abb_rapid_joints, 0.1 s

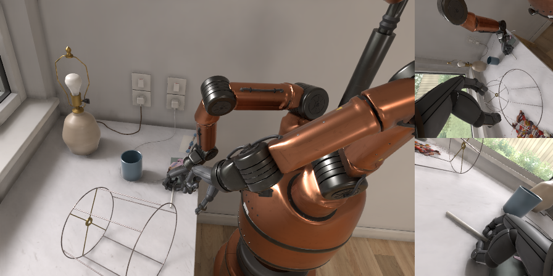R joints -22 85 -36 114 -21 -57 48, 448 -87 757, 2 36 -93, 100 -1 2, 9, tips 15 24 89, 15 54 91, 5 36 62, -8 34 55. L joints 11 -5 -11 129 -146 -31 52, 387 270 1139, 37 20 -91, -41 91 3, 50, tips 12 -8 104, 20 -70 106, 6 -71 106, -9 -34 55. Torso joints 191. Camera 416 737 1688, -6 -79 -62, -99 -2 12
T_ROB_R: MoveAbsJ [-21.8,85.0,-35.7,113.6,-21.3,-57.5,48.5], vmax, fine, tool0;
T_ROB_R: g_MoveTo 9.1;
T_ROB_R: Set_thumb [14.5,23.5,89.1];
T_ROB_R: Set_index [14.7,54.1,90.9];
T_ROB_R: Set_middle [5.4,36.3,61.7];
T_ROB_R: Set_ring [-8.2,33.7,54.8];
T_ROB_L: MoveAbsJ [10.5,-4.7,-10.8,129.0,-145.9,-31.1,51.8], vmax, fine, tool0;
T_ROB_L: g_MoveTo 49.8;
T_ROB_L: Set_thumb [12.4,-8.1,104.3];
T_ROB_L: Set_index [19.9,-70.4,105.6];
T_ROB_L: Set_middle [5.8,-70.6,105.6];
T_ROB_L: Set_ring [-8.7,-34.2,55.5];
Set_torso [191.0];

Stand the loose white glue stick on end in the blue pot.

T_ROB_R: MoveAbsJ [-21.7,85.3,-35.6,113.3,-21.2,-57.5,48.4], vmax, fine, tool0;
T_ROB_R: g_MoveTo 4.8;
T_ROB_R: Set_thumb [14.5,26.1,89.3];
T_ROB_R: Set_index [14.6,51.6,90.1];
T_ROB_R: Set_middle [5.4,36.3,58.6];
T_ROB_R: Set_ring [-8.2,33.8,51.6];
T_ROB_L: MoveAbsJ [10.5,-4.7,-10.8,128.9,-146.0,-31.1,51.9], vmax, fine, tool0;
T_ROB_L: g_MoveTo 50.0;
T_ROB_L: Set_thumb [12.5,-8.2,104.4];
T_ROB_L: Set_index [20.0,-70.2,105.6];
T_ROB_L: Set_middle [5.7,-71.4,105.4];
T_ROB_L: Set_ring [-8.7,-34.0,54.9];
